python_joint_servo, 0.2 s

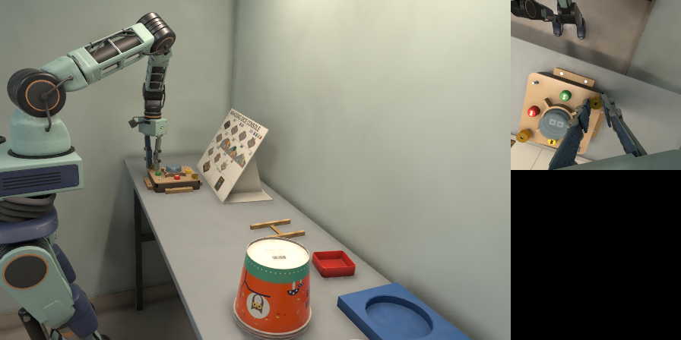R joints -5 61 48 93 -55 52 -128, 454 327 65, -1 0 -100, -37 93 1, 26. Torso joints 417. Base. Camera -119 -1076 543, 58 75 -31, 80 -59 7
arm.servo_j([-0.095, 1.067, 0.829, 1.624, -0.953, 0.905, -2.226])
arm.gripper.move(0.026)
torso.move(0.417)
base.move(0.000, 0.000, 0.000)

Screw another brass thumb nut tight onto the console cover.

arm.servo_j([-0.159, 1.013, 0.725, 1.627, -0.855, 0.846, -1.740])
arm.gripper.move(0.020)
